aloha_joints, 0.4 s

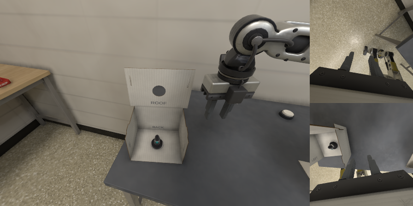R joints 120 72 -106 130 -75 94 -110, 322 -271 203, 0 0 -100, -23 -97 0, 36. L joints 90 87 -72 127 101 -104 41, 306 348 207, 0 0 -100, 0 -100 0, 44. Torso joints 403. Base. Head -17 40. Camera 122 -25 466, 73 -22 -64, -29 -96 0
[1.563, 1.519, -1.257, 2.221, 1.761, -1.810, 0.724, 0.40, 2.099, 1.259, -1.856, 2.261, -1.311, 1.641, -1.923, 0.33, 0.403, 0.000, 0.000, 0.000, -0.293, 0.696]

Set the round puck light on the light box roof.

[1.559, 1.357, -1.246, 2.145, 1.864, -1.842, 0.923, 0.40, 2.088, 1.354, -1.866, 2.252, -1.405, 1.684, -1.927, 0.69, 0.403, 0.000, 0.000, 0.000, -0.292, 0.696]
